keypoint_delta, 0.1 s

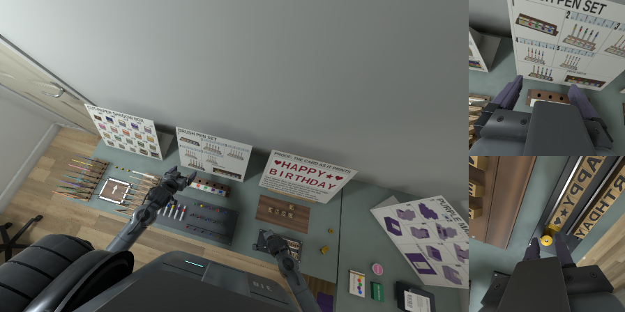R 184 962 -159, 0 100 0, 37 0 -93, 33. L -250 777 173, 18 74 65, 96 0 -26, 94. Base. Camera 1006, 0 95 31, 100 0 0

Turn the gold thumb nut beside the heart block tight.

R499500500480500486521500516 L500500500 B500500500
